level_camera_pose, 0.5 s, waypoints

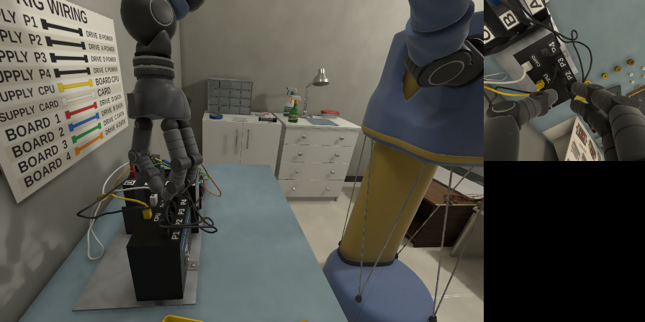R -124 205 335, 7 98 -18, 89 -15 -42, 20, tips 0 -22 177, 15 20 178, -15 20 178. Base. Camera 1231, 3 41 91, 100 -7 0
R469551334507598482589485458020t500500500i500500500m500500500 B500500500

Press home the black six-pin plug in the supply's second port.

R469552334
